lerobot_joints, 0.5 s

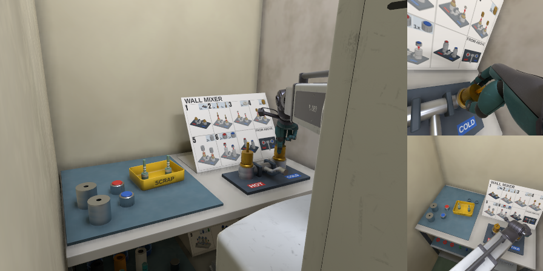R joints 27 84 90 -11 -49 19, 650 -314 99, 0 1 -100, 75 -66 -1, 33, tips 15 24 122, 24 71 123, 6 73 123, -8 30 73, -16 31 63. Torso joints 699. Base. Camera -147 353 433, 88 -39 -28, -40 -92 2
{"j1.pos": 26.8, "j2.pos": 84.0, "j3.pos": 90.0, "j4.pos": -10.6, "j5.pos": -48.6, "j6.pos": 19.0, "grip.pos": 35, "thumb_x.pos": 15.1, "thumb_y.pos": 23.9, "thumb_z.pos": 122.0, "index_x.pos": 24.2, "index_y.pos": 70.9, "index_z.pos": 123.1, "middle_x.pos": 6.1, "middle_y.pos": 72.5, "middle_z.pos": 122.9, "ring_x.pos": -8.2, "ring_y.pos": 30.1, "ring_z.pos": 72.7, "little_x.pos": -16.4, "little_y.pos": 31.2, "little_z.pos": 63.3, "t1.pos": 698.9, "forward.pos": 0.0, "left.pos": 0.0, "turn_left.pos": 0.0}

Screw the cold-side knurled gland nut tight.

{"j1.pos": 18.7, "j2.pos": 84.7, "j3.pos": 160.1, "j4.pos": -36.7, "j5.pos": -79.8, "j6.pos": 85.5, "grip.pos": 19, "thumb_x.pos": 17.2, "thumb_y.pos": 40.1, "thumb_z.pos": 117.6, "index_x.pos": 22.1, "index_y.pos": 59.9, "index_z.pos": 121.1, "middle_x.pos": 6.1, "middle_y.pos": 63.7, "middle_z.pos": 119.9, "ring_x.pos": -8.1, "ring_y.pos": 28.1, "ring_z.pos": 65.5, "little_x.pos": -16.5, "little_y.pos": 31.0, "little_z.pos": 58.2, "t1.pos": 698.9, "forward.pos": 0.0, "left.pos": 0.0, "turn_left.pos": 0.0}
